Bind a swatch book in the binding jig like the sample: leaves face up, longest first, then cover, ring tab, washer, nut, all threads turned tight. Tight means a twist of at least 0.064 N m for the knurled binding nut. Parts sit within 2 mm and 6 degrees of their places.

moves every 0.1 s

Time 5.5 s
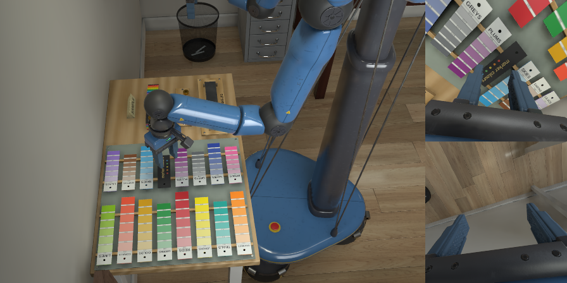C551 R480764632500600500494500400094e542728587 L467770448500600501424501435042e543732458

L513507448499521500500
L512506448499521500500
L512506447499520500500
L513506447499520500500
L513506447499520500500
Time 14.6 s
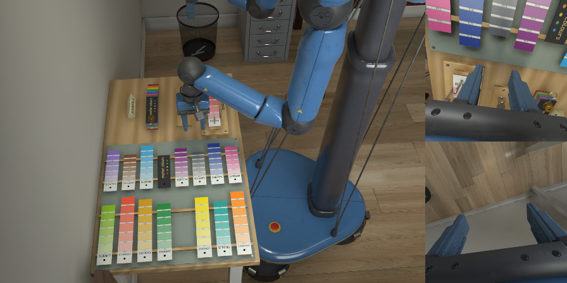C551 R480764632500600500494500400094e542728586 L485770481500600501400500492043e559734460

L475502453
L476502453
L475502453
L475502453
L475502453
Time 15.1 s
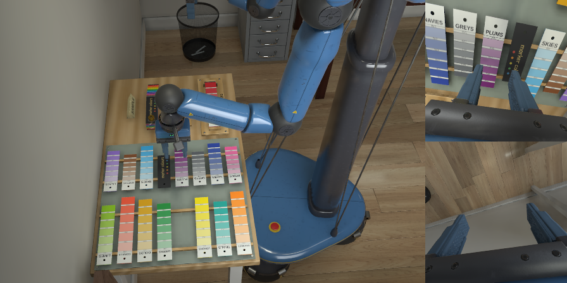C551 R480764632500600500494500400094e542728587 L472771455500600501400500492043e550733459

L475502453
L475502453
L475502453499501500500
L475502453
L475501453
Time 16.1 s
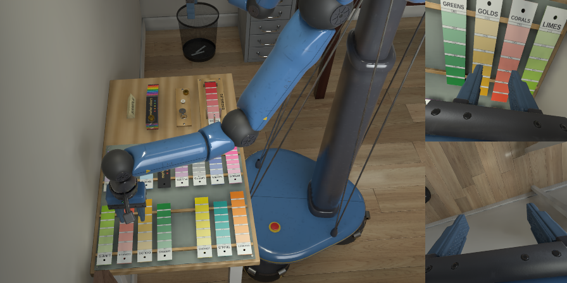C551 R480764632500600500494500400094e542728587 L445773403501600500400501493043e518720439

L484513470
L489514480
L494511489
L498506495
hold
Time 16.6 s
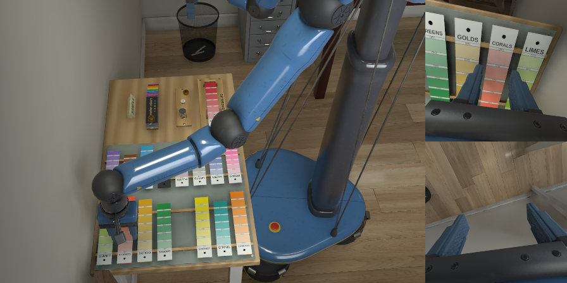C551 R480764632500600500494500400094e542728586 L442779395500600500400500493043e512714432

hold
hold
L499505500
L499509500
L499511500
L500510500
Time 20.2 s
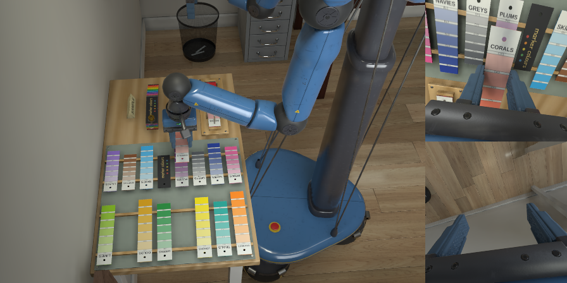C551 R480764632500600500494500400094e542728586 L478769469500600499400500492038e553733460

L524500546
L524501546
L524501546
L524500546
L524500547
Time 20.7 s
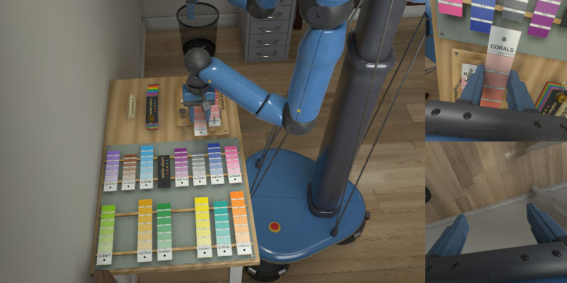C551 R480764632500600500494500400094e542728586 L491769494500600499400500492038e560734460

L523501546
L520502540
L516502532
L511502522
L507503513
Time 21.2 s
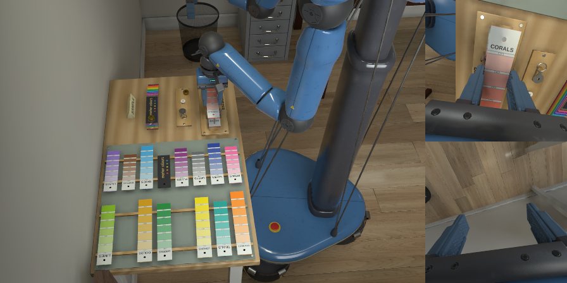C551 R480764632500600500494500400094e542728586 L500770512500600499400500492038e558734462

L504502507
hold
hold
hold
L499501500
L498502500
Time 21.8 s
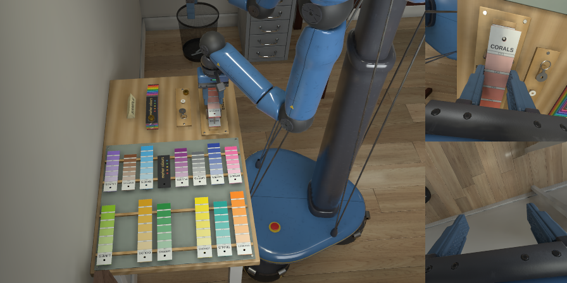C551 R480764632500600500494500400094e542728586 L501771513500600500400500492038e558734462

L499504499
L500506499
L501509500
L501513500
L500515500
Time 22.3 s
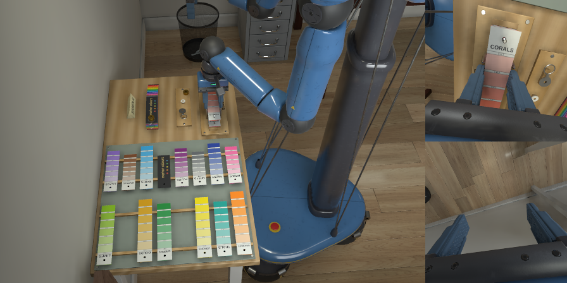C551 R480764632500600500494500400094e542728587 L501776513500600500400500492038e559734461

L500516500
L500513500
L500509500
L500504500
hold
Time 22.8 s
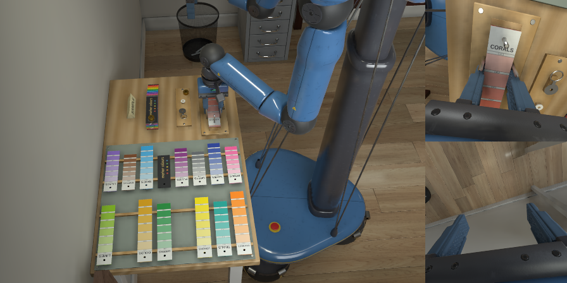C551 R480764632500600500494500400094e542728586 L500782513500600500400500492038e560734461

hold
L500500500500500500510
L500500500500500500505
hold
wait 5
L500488500
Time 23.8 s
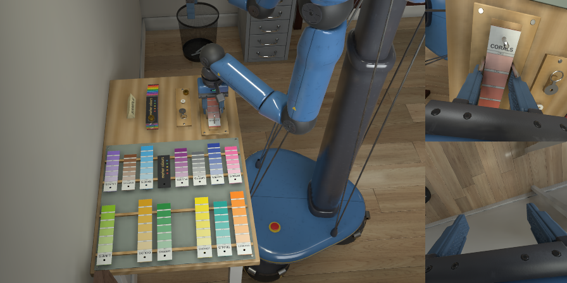C551 R480764632500600500494500400094e542728587 L501781513500600500400500492043e560734461

L500477498
L497473490
L493474480
L490483463
L487496453
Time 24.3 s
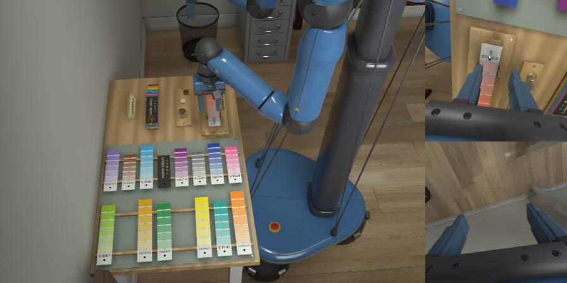C551 R480764632500600500494500400094e542728587 L497769501500600500400500492043e561734460

L487501449
L488502449
L490503448
L492502448
L496502447
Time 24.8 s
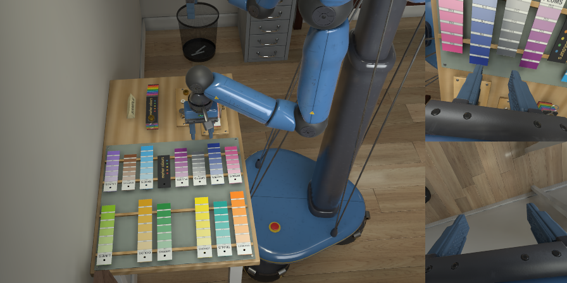C551 R480764632500600500494500400094e542728586 L492770472500600501400500492043e567734458

L500502447
L504502447
L507502447
L511503449
L515503450
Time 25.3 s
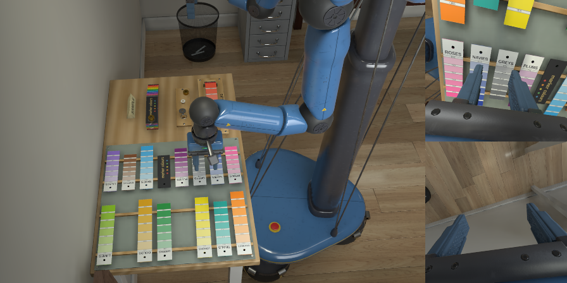C551 R480764632500600500494500400094e542728587 L496771444500600501400500492043e571733461

L518502450
L521502451
L524502453
L526502453
L527503454
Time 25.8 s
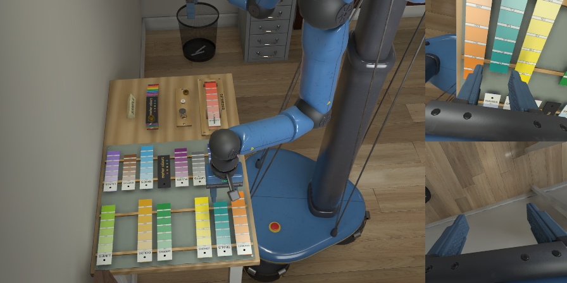C551 R480764632500600500494500400094e542728587 L509772418499600501400500492043e570733466

L527505456
L524510463
L519514471
L513514480
L508511488
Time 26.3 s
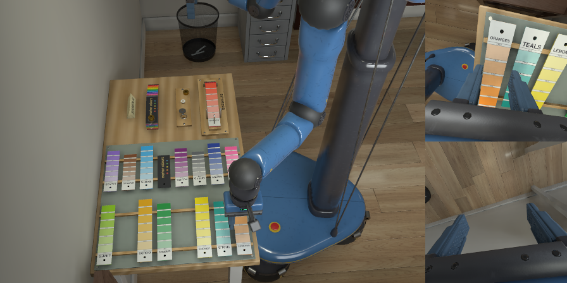C551 R480764632500600500494500400094e542728587 L520778402500600501400500492043e566734465

L504506495
hold
L500500500
hold
L500501499
L500505499
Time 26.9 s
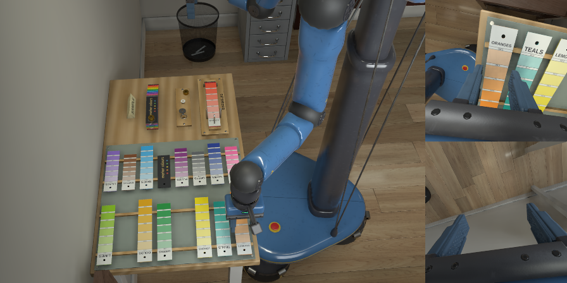C551 R480764632500600500494500400094e542728587 L520779401500600500400500492043e566734465

L501509499
L501510500
L500510500
L500507500
L500503500
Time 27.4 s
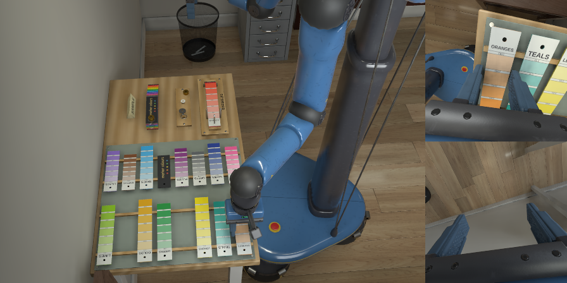C551 R480764632500600500494500400094e542728586 L520784401500600500400500492043e566733466

L500501500
hold
L500500500500500500491
hold
hold
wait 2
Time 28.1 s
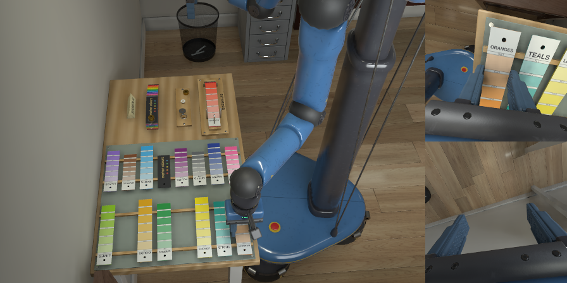C551 R480764632500600500494500400094e542728587 L520784401500600500400500492038e566733466

hold
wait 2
L500492501
L498484504
L491480513
L484478524
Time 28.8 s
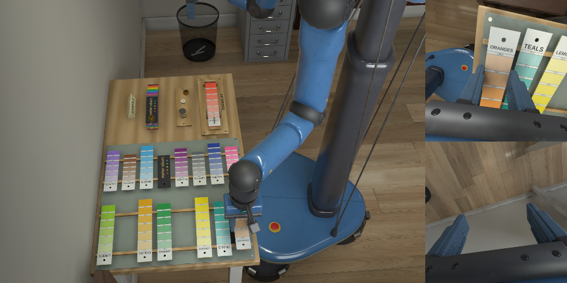C551 R480764632500600500494500400094e542728586 L518779403500600500400500492038e567733466

L479478532
L476481537
L475486541
L475491544
L476496545
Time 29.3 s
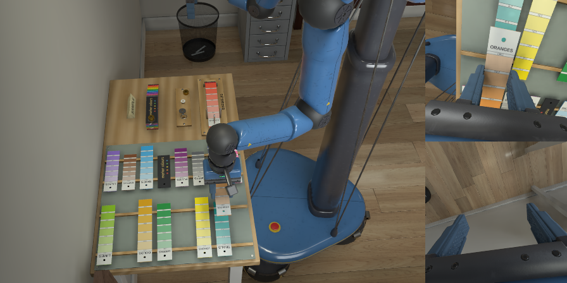C551 R480764632500600500494500400094e542728586 L505770424500600499400500492038e570733465

L478499546
L480500547
L482500548
L485500549
L488500551
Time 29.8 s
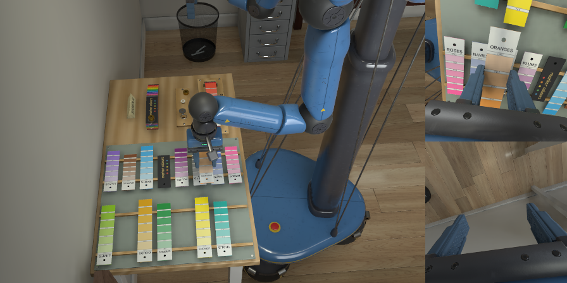C551 R480764632500600500494500400094e542728586 L494769450500600499400500492038e570733460

L492500551
L496500551
L500501551
L504501552
L507500552
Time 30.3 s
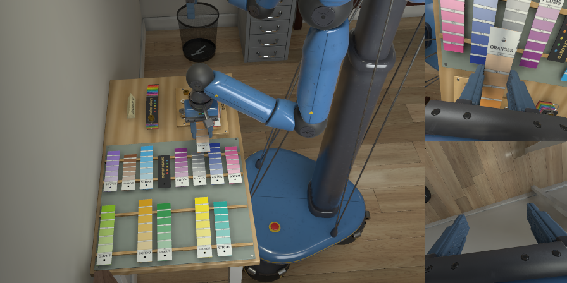C551 R480764632500600500494500400094e542728586 L493769479500600499400500492038e566734458

L509500551
L511500550
L512500549
L512502542
L510503534
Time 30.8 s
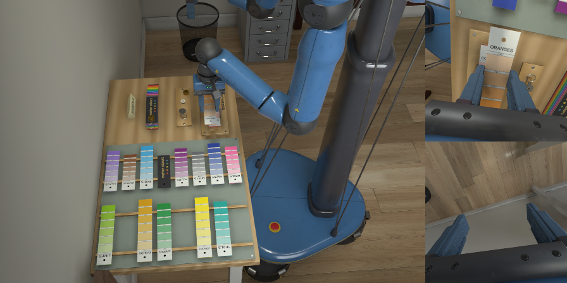C551 R480764632500600500494500400094e542728586 L498770505500600499400500492038e560734460

L507503524
L504502515
L503501506
hold
L500500500
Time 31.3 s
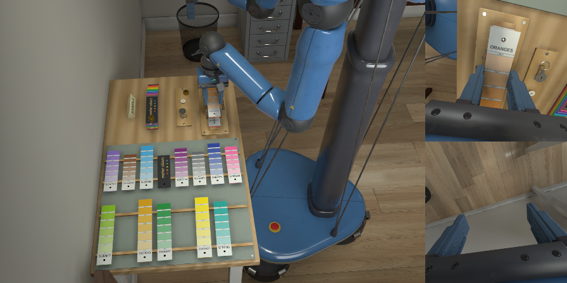C551 R480764632500600500494500400094e542728586 L501771512500600500400500492038e558734462

hold
hold
L500501500
L500502501500501500500
L501504500
L501505500
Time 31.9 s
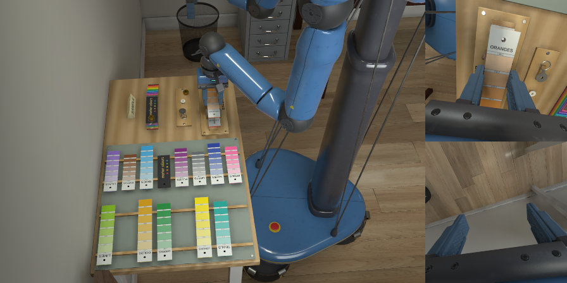C551 R480764632500600500494500400094e542728587 L500772513500600500400500493038e558734462

L500509500
L500512500
L500514499
L500515500
L500513500
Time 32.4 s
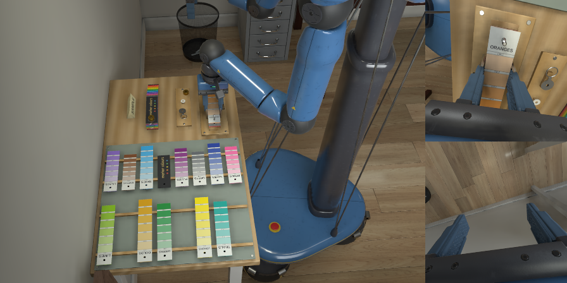C551 R480764632500600500494500400094e542728587 L500779513501600500400500493038e560734461

L500508500
L500503500
hold
hold
L500500500500500500510
L500500500500500500505
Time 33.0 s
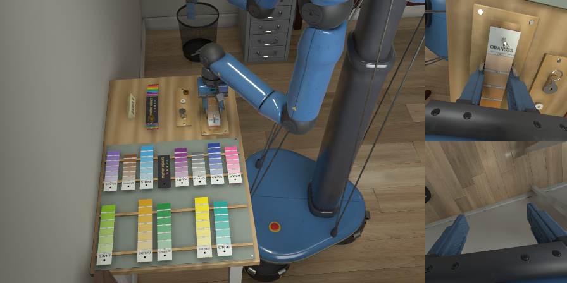C551 R480764632500600500494500400094e542728586 L500781513500600500400500493038e560734461

hold
hold
hold
hold
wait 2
L500488500
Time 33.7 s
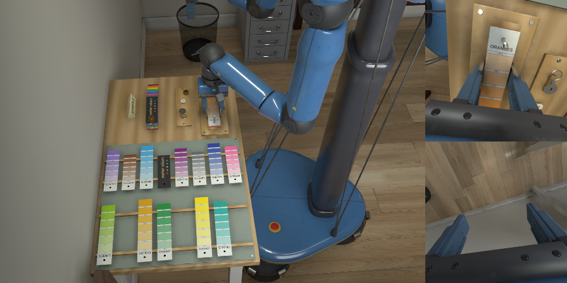C551 R480764632500600500494500400094e542728586 L501780513501600500400500493043e560734461

L500477498
L495474489
L490477476
L485486461
L481497453
